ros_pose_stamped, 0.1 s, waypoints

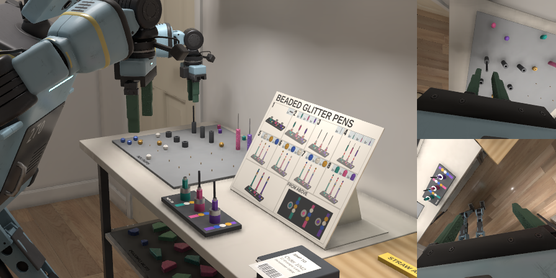R 424 -289 1134, 0 0 -100, 0 -100 0, 110. L 391 696 938, 1 -1 -100, 58 -82 1, 24. Base. Camera 688 -1443 1454, -11 95 -30, 99 11 0
right_pose: {position: {x: 0.4243, y: -0.2885, z: 1.1336}, orientation: {x: -1.000, y: 0.000, z: -0.001, w: 0.001}}
right_gripper: {position: 0.1100}
left_pose: {position: {x: 0.3911, y: 0.6959, z: 0.9379}, orientation: {x: 0.953, y: 0.303, z: 0.002, w: 0.004}}
left_gripper: {position: 0.0243}
base: {forward: 0.0000, left: 0.0000, turn_left: 0.000}

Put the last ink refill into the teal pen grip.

right_pose: {position: {x: 0.4245, y: -0.2876, z: 1.1334}, orientation: {x: -1.000, y: 0.000, z: 0.000, w: 0.000}}
left_pose: {position: {x: 0.3911, y: 0.6959, z: 0.9179}, orientation: {x: 0.953, y: 0.304, z: 0.002, w: 0.003}}
base: {forward: -0.0007, left: 0.0004, turn_left: 0.001}
